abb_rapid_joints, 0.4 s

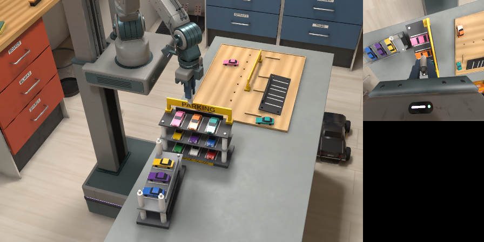R joints 60 21 24 103 -9 59 -24, 419 -315 1107, 0 1 -100, 16 99 1, 17. Torso joints 589. Base. Camera 801 -1412 2041, -26 69 -67, 95 32 -4
MoveAbsJ [60.4,20.9,23.7,102.7,-9.3,58.7,-23.9], vmax, fine, tool0;
g_MoveTo 16.9;
Set_torso [588.9];
Set_base [0.0,0.0,0.0];

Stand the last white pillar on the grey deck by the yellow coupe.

MoveAbsJ [63.1,33.2,19.4,95.2,-12.9,53.8,-29.7], vmax, fine, tool0;
g_MoveTo 0.0;
Set_base [0.0,-0.1,0.0];
